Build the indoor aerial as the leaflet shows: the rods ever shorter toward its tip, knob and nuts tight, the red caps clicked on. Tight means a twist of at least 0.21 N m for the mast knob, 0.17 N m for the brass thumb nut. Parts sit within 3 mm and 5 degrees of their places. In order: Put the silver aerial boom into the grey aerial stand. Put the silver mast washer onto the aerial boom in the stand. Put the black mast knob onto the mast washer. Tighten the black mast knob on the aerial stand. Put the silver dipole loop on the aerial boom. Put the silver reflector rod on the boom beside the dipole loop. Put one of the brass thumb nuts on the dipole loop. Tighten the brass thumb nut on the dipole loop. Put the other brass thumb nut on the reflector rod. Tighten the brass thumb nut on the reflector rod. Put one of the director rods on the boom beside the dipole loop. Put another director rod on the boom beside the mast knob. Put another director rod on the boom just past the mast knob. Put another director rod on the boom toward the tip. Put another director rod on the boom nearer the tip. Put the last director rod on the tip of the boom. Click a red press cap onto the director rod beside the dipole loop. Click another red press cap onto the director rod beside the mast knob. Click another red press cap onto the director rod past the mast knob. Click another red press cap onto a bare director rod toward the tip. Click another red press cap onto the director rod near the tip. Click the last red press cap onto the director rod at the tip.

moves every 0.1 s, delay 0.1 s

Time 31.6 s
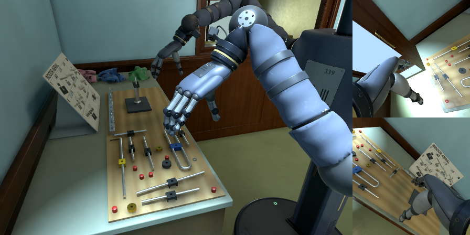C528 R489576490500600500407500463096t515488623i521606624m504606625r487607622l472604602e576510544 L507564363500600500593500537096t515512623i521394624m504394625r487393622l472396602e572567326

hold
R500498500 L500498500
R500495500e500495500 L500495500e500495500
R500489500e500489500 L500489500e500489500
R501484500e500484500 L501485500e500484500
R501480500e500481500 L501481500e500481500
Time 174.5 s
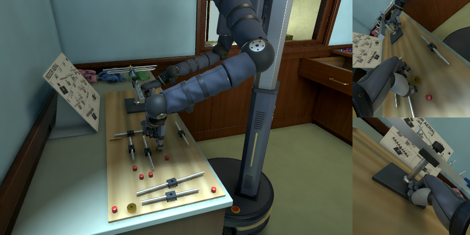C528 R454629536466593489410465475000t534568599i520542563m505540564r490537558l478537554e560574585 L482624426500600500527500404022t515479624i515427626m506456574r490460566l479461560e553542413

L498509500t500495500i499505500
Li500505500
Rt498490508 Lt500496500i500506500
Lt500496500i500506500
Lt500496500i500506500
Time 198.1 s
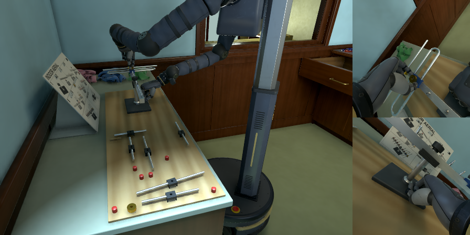C528 R454629536466593489410465475000t534567599i520542563m505540564r490537558l478537554e559574585 L436589565500600499502499400013t515472624i515433625m507456564r490459557l478459552e473544474

L498501501500455500500t500503500i500498500r500500501
L498501501500455500500m500500502r500500502l500501501
L498501501500454500500t500502500i500499500m500500506r500500504l500500502
L498501501500454500500l501502505
Rt499490507 L498502500499454500500m499500506r500500502l501501504
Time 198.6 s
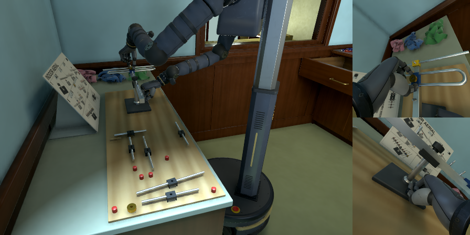C528 R454629536466593489410465475000t534567599i520542563m505540564r490537558l478537555e559574585 L436588565501600501577500437017t515475624i515430625m507456569r490459561l478460555e480553475

L498502500499454500500t500501500m499500502r500500502l500500503
L498502501499454500500t500496500i500505500m499500504r500501505l501500503
Rt499489509 L498502501498454500500
L499501500498463500500i500505500r500500503
L499501500499482500500t500497500i500505500
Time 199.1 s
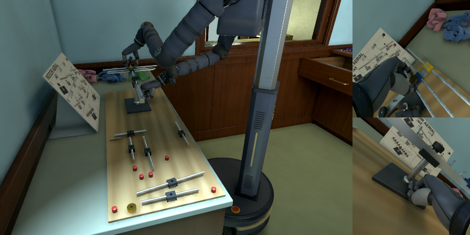C528 R454629536466593489410465475000t534567599i520542563m505540564r490537558l478537554e559574585 L436588566500600501599500516012t515472624i515434626m506457574r490460566l479461560e488558494

L498502500499495500500t500497501i500501500
Lt500501500i500502499
L499502500499510499500t501495499i501507498m500500499r500500499l500500499
L498502500500532499500t501489496i501513496m500500497r500500497l500500497e490498468
L498502500500549499500t501485495i502517495
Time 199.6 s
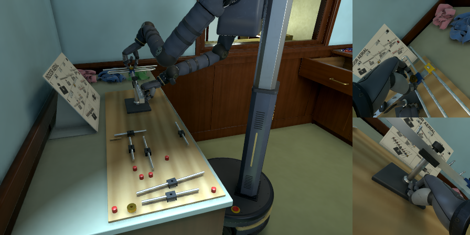C528 R454629536466593489410465475000t534567599i520542563m505540564r490537558l478537554e559574585 L435589566500600499599500486009t516470624i515437625m506457572r490460564l479461558e486558490

Rt499490508 L499501499500554499500t501486496m500500497r500500497l501500497
L499501499501554499500m500500497r500500497l501500498
Rt499490508 L499501500501554499500t499487496m500500497r500500497l501500498
L499501500501552499500m500500497r500500497l500500498
L499501499501549499500m500500497r500500497l500500498
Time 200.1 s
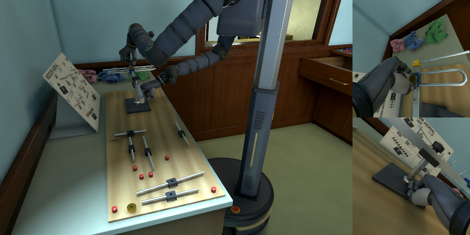C528 R454629536466594489410465475000t534567599i520542563m505540564r490537558l478537555e559574585 L436589566500600498550499413008t516469624i515436625m506456569r490460560l479460555e477549472

L498501499501546499500e482476500
L498501500501546499500m500500497r500499498l500499498
L498501500501547499500t500488497l500500498
Rt498491508 L498500500501536498500t500494498i501507498m500500499l500500499
L498500500501516499500t500500499i500499500m500500502r500501501l500501501
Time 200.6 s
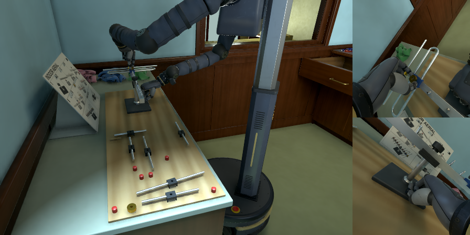C528 R454629536466593489410465475000t534567599i520542563m505540564r490537558l478537554e559573585 L436588566500600500468500405009t515470624i515436625m506456565r491459558l479460552e470539479

L499501500500490500500t500501500i500498500
L499501500499466499500t500502500i500497500e514520481
L499501500500453499500t500503500i500496500e528536485
L498501500500449500500t500503500e530536492
L497501500500448501500t500502500i500498500
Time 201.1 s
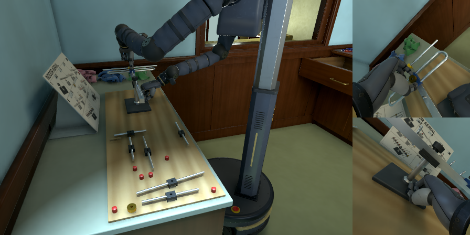C528 R454629536466594489410465475000t534567599i520542563m505540564r490537558l478537554e559574585 L436588565501600500529499404015t515474624i515431625m506456567r491460559l479461553e479551474

L497501501499447501500t500502500m500500502r500500502l501500502
Rt499491508 L498501501499446501500t500502501i500499500m500501504l500500502
L498501501500446501500m500502504r499499504l500499504
L498501501500445501500t500496501i500505500m500500505r499499506l500500505e517511540
L498502501499445500500t500495500i500505500m500499504
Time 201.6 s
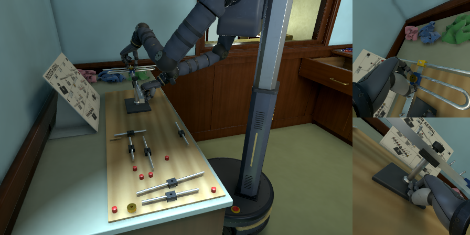C528 R454629536466594489410465475000t534567599i520542563m505540564r490537558l478537554e559574585 L436589565501600501597499475016t515475625i515431625m506458572r490460563l479461557e489561486

Rt499491507 L498501501499454500500t500494500i500505500
L499500501498475500500t500498500i500503500
Lt500496499i500505499r500500499
L498501499499499500500t501491497i501511497m500500497r500500497l500500498
Lt501490497l501500497
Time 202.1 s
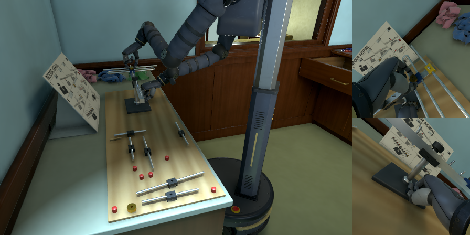C528 R454629536466594489410465475000t534567599i520542563m505540564r490537558l478537554e559573585 L436588565500600500598500517009t516470624i515435625m506457573r490460564l478461558e492561498

L498502500500508500500t501489497i502512497m500500497r500500497
L498501500500530500500t500489497m500500497r500500497l501499497e491500470
R502514503t498491508 L498501500500548499500m500500497
L498502499501554499500m500500497r500500497l500500498
L498501500501555499500t501487496i502513496m500500497r500499497l500500498
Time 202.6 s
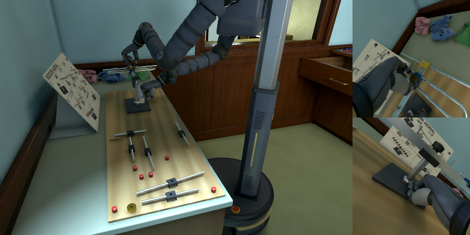C528 R454629536466594489410465475000t534567599i520542563m505540564r490537558l478537554e559573585 L436588565500600499591499458008t515469624i516436625m506456568r490460561l479460555e488559483

L499501500501554499500t501486496i502515495m500500497l500500498
L499501500501553499500t501485496m500500497r500499497l500499498
L499501500501552499500m500500497l500499498
L498501500501551499500t501486496m500499498r500499498
L498501500501550499500e479476513
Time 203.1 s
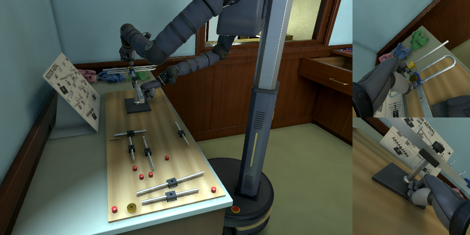C528 R454629536466594489410465475000t534567599i520542563m505540564r490537558l478537554e560573585 L436588565499600499513499401008t515468624i515435625m507456564r490458557l478459552e476548474

L499501501501547498500t501489497i502513496m500499499l500499499
L498501500501531499500t501496499i501505499m500501500l500499500
L498502500501510500500t500501500i500499500r500501500l500500501
L498502499500485500500t500501500i500497500m500501501l500501501
L498502499500465500500t500502500i500496500
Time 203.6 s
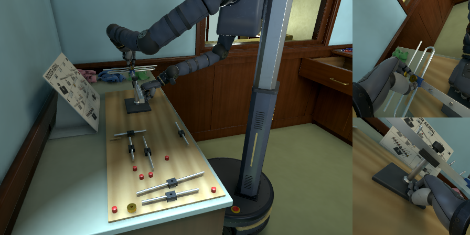C528 R454629536466594489410465475000t534567599i520542563m505540564r490537558l478537554e559573585 L435589565500600500478500403011t515471624i515434625m507456564r490459557l478459552e472543479

L498502500500456500500t500503500i500496500
L498501500500454500500t500505500i500496500m500500504r500500503l501501502
Rt499491507 L498501501500454500500t500505500i500499500m500500506r500501504l501501504
L498501501501455500500m500500506r500499505l501501503
L499501501500455500500m500500506r500500505
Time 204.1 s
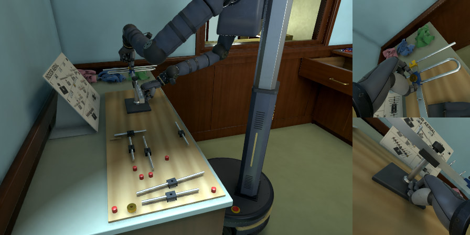C528 R454629536466594489410465475000t534567599i520542563m505540564r490537558l478537554e559573585 L435589565500600500565500424018t515476624i515430625m507457570r490459561l479461555e479551472

L498501500500454500500m500501503r500500504l500500502
L498501501500454501500m500500502r500501503
L498502501499454500500t500497500i500503500m499499502r500500503l500500504
L498502501499454500500t500495500i500505500r500500502
L498501500499456500500i500505500
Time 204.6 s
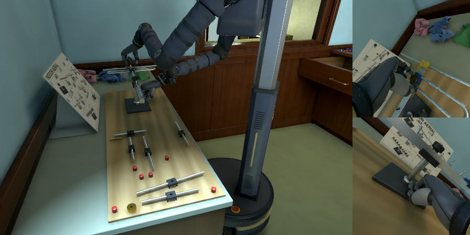C528 R454629536466594489410465475000t534567599i520542563m505540564r490537558l478537554e559573585 L435589565500600501600500501014t515473624i515433625m506456574r490460566l478461560e488559489

L499501500498472500500t500496500i500505500
L499501500498490500500t500499500i500505500
L498502500t501497499i500504499m500500499r500500499l501500499
L498502500500502499500t501492498i501508497m500500497r500500497l501500498
L498502500500521499500t502489497i502510497l501500497
